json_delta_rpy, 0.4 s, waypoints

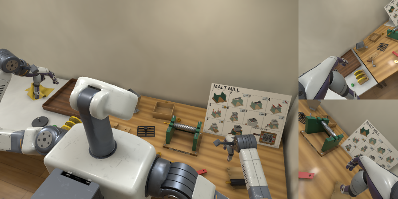R 489 -360 870, 0 -1 -100, 96 29 0, 52, tips 16 13 124, 23 81 125, 7 81 125, -10 40 66, -21 39 59. L 298 458 1182, 0 0 -100, -100 0 0, 96, tips 15 12 123, 23 -106 124, 6 -106 125, -10 -40 66, -21 -39 60. Base. Camera -289 -301 1780, 71 31 -63, 38 -92 -3

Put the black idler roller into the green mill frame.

{"right": {"position": {"x": -50.2, "y": -99.3, "z": -76.6}, "rotation": {"roll": 0.6, "pitch": 0.0, "yaw": 5.6}, "grip": 0.54, "thumb": {"thumb_x": 0.0, "thumb_y": 0.2, "thumb_z": 0.0}, "index": {"index_x": 0.4, "index_y": -0.1, "index_z": 0.1}, "middle": {"middle_x": 0.0, "middle_y": 0.3, "middle_z": 0.1}, "ring": {"ring_x": -0.1, "ring_y": 0.1, "ring_z": -0.3}, "little": {"little_x": 0.2, "little_y": 0.0, "little_z": 0.1}}, "left": {"position": {"x": -0.1, "y": 0.3, "z": 0.0}, "rotation": {"roll": 0.1, "pitch": 0.1, "yaw": 0.0}, "thumb": {"thumb_x": -0.1, "thumb_y": -0.3, "thumb_z": 0.1}, "index": {"index_x": -0.6, "index_y": -0.1, "index_z": 0.0}, "middle": {"middle_x": -0.4, "middle_y": 0.0, "middle_z": 0.0}, "ring": {"ring_x": -0.1, "ring_y": -0.2, "ring_z": 0.1}, "little": {"little_x": 0.3, "little_y": 0.4, "little_z": 0.2}}, "base": {"forward": 0.0, "left": 0.1, "turn_left": 0.0}}
